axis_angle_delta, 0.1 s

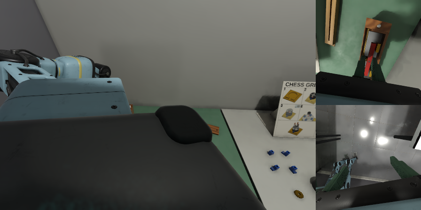R 350 -507 434, 0 0 -100, 0 -100 0, 110. L 30 732 120, 1 0 -100, 33 95 0, 16. Base. Head 70 40. Camera 77 80 625, 26 72 -64, 94 -34 0

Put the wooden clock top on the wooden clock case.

right position: 0.0 -0.1 0.0
left position: 2.5 -3.0 1.7; rotation: 0.00 0.00 -1.00 2.0
base: 0.0 0.0 0.0
